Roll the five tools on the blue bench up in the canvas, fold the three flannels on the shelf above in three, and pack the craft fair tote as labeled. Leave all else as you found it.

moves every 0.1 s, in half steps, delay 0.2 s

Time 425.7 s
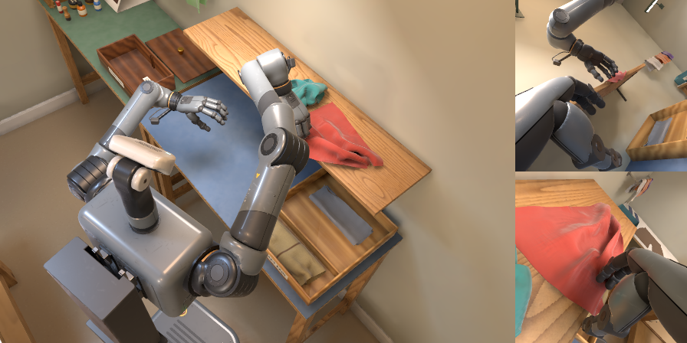C555 R541762470493600498573504432056t517510624i527583625m506583625r484583621e525698399 L478788496573564478438577518069t517497623i527411625m506410625r484410621e382797443

R514506512
R514506512
R512506509503500498500
R509508508504500495500
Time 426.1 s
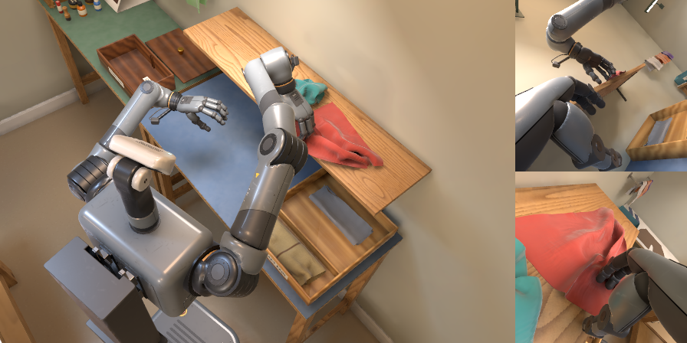C555 R544762472494600498573503432055t517510624i527583625m506583625r484583621e525701401 L478788496573564478438577518069t517497623i527411625m506410625r484410621e382797443

R508508507502498493500
R505508506502498493500
hold
R502506503i500500499m500501500
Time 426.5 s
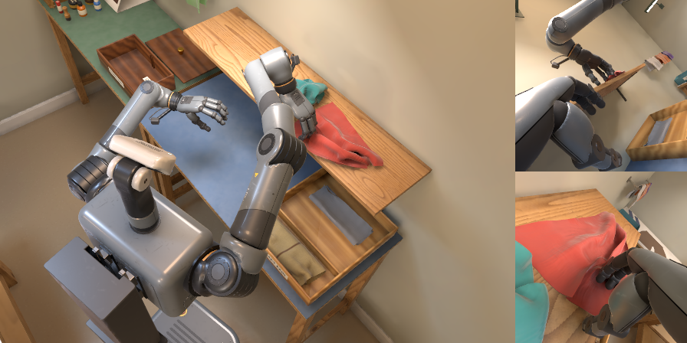C555 R545763474499600500573501432055t517510624i527583625m506582624r484583621e524702402 L478788496573564478438577518069t517497623i527411625m506410625r484410621e382797443

R502506503501500502500
hold
Rm500501501
R500504500t500501500i500497501m500499501r500498500
